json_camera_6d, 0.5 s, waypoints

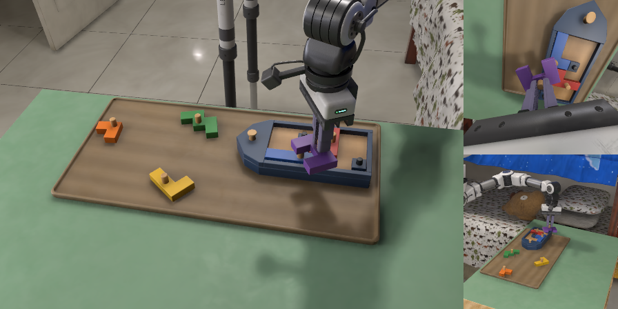R 151 -23 783, 7 72 69, -23 -66 71, 12. Camera 654, -6 -71 -70
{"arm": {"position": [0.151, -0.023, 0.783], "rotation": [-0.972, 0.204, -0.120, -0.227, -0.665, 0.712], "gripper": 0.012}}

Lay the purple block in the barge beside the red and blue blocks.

{"arm": {"position": [0.143, -0.077, 0.842], "rotation": [-0.553, 0.604, -0.574, -0.831, -0.349, 0.433], "gripper": 0.006}}
